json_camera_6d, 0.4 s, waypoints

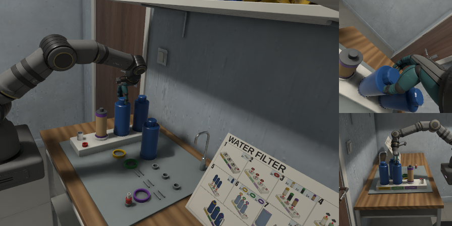R -217 -62 1071, -12 91 39, -53 -39 75, 53, tips 13 6 104, 20 72 105, 5 71 105. Base. Camera 608, 12 -91 -39
{"arm": {"position": [-0.217, -0.062, 1.071], "rotation": [-0.838, 0.119, -0.533, -0.534, -0.387, 0.752], "gripper": 0.053, "thumb": [0.013, 0.006, 0.104], "index": [0.020, 0.072, 0.105], "middle": [0.005, 0.071, 0.105]}, "base": [0.000, 0.000, 0.000]}

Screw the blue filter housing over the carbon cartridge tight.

{"arm": {"position": [-0.217, -0.060, 1.071], "rotation": [-0.485, 0.285, -0.827, -0.866, -0.286, 0.409], "gripper": 0.052, "thumb": [0.013, 0.006, 0.104], "index": [0.020, 0.073, 0.105], "middle": [0.005, 0.071, 0.105]}, "base": [0.000, 0.000, 0.000]}
